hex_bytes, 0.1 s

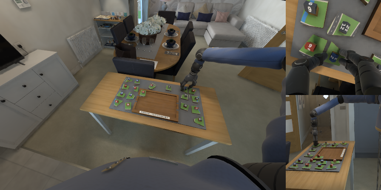R 442 712 679, 0 100 -1, -100 0 -4, 34, tips 0 -29 177, 15 27 178, -15 28 178. Base. Camera 763, 0 77 64, 100 1 0

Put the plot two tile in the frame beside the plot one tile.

7FE803818800800800C76800800800800800800800800800800800800
